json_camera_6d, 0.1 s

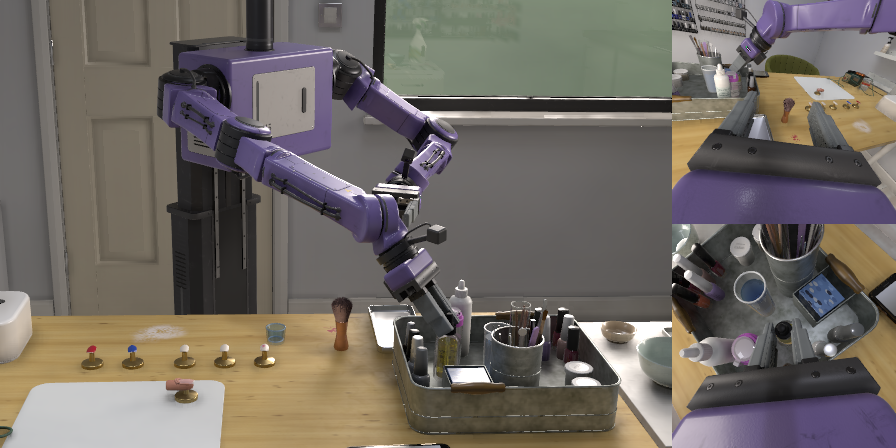R 179 163 1529, 56 83 -2, -43 27 -86, 24. L 99 -14 1836, -26 37 -89, -96 -10 25, 72. Camera 1483, 2 -95 -30
{"right": {"position": [0.179, 0.163, 1.529], "rotation": [0.708, -0.497, -0.502, -0.426, 0.266, -0.865], "gripper": 0.024}, "left": {"position": [0.099, -0.014, 1.836], "rotation": [-0.005, -0.926, -0.379, -0.965, -0.095, 0.246], "gripper": 0.072}}

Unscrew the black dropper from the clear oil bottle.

{"right": {"position": [0.180, 0.149, 1.525], "rotation": [0.708, -0.498, -0.501, -0.426, 0.265, -0.865], "gripper": 0.000}, "left": {"position": [0.099, -0.014, 1.836], "rotation": [-0.005, -0.925, -0.379, -0.965, -0.095, 0.246], "gripper": 0.072}}
